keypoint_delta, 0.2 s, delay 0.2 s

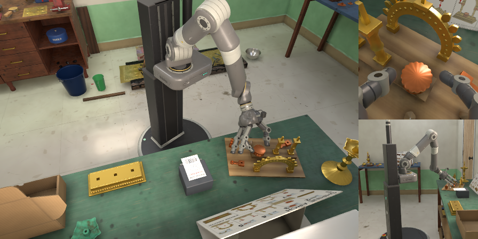R 365 893 681, 30 65 -70, -89 -7 -45, 67, tips 0 -46 176, 30 124 157, 0 44 178, -30 125 157. Base. Camera 960, -1 72 69, 100 1 0

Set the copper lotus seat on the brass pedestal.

R501516497504499502496499498t500500500i500500500m500500500r500500500
